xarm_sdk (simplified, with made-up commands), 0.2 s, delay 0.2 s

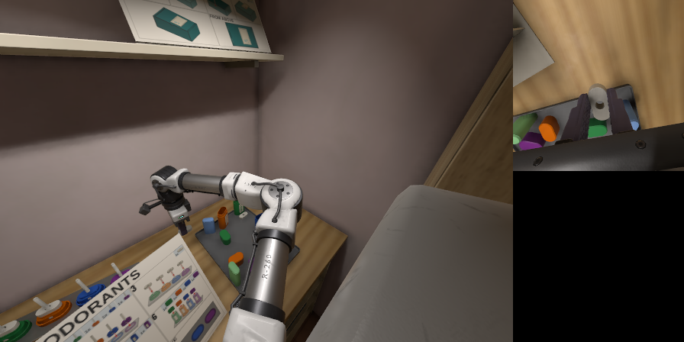R 746 -153 143, 0 0 -100, 100 -5 0, 23. Base. Head -42 31. Camera 237 -61 653, 64 -58 -51, -67 -74 0
arm.set_servo_cartesian([746.2, -152.9, 142.9, 180.0, 0.1, 87.2])
arm.set_gripper_position(179)
base.move(0.0, 0.0, 0.0)
head.move(-42.4, 30.6)

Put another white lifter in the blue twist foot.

arm.set_servo_cartesian([783.0, -34.4, 143.2, 179.7, -0.3, 84.8])
arm.set_gripper_position(149)
base.move(0.1, 0.0, 0.0)
